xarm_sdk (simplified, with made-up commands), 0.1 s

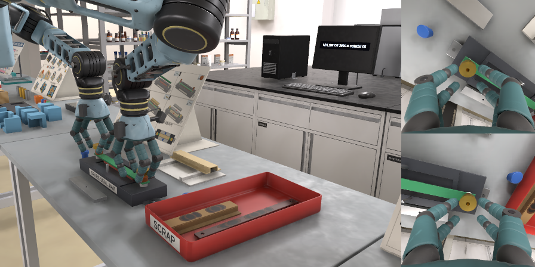R 335 -128 920, 0 1 -100, 22 -97 -1, 33, tips 19 -25 131, 19 25 131, -19 25 131, -19 -25 131. L 338 109 921, 0 0 -100, 55 -83 0, 34, tips 18 25 131, 19 -25 131, -19 -24 131, -19 24 131. Base. Camera -53 -843 1232, 60 75 -27, 78 -62 0
right.set_servo_cartesian([334.5, -128.0, 919.8, -179.6, -0.2, 13.0])
right.set_gripper_position(253)
right.move_thumb(18.7, -24.7, 130.9)
right.move_index(18.6, 24.7, 131.1)
right.move_middle(-18.6, 24.9, 131.3)
right.move_ring(-18.6, -24.5, 130.9)
left.set_servo_cartesian([338.0, 109.4, 921.0, -179.9, -0.1, 33.5])
left.set_gripper_position(256)
left.move_thumb(18.2, 24.8, 130.8)
left.move_index(18.6, -25.0, 130.8)
left.move_middle(-18.6, -24.2, 131.0)
left.move_ring(-18.6, 24.3, 131.1)
base.move(0.0, 0.0, 0.0)

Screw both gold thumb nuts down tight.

right.set_servo_cartesian([341.6, -139.2, 920.3, -180.0, 0.1, 55.0])
right.set_gripper_position(252)
right.move_thumb(18.7, -25.0, 130.9)
right.move_index(18.6, 24.2, 130.9)
right.move_middle(-18.6, 24.8, 131.3)
right.move_ring(-18.6, -24.5, 130.4)
left.set_servo_cartesian([349.0, 101.2, 920.6, -179.8, -0.1, 76.5])
left.set_gripper_position(252)
left.move_thumb(18.2, 24.0, 130.8)
left.move_index(18.6, -24.7, 130.8)
left.move_middle(-18.6, -24.1, 131.1)
left.move_ring(-18.6, 24.1, 131.2)
base.move(0.1, 0.1, 0.0)
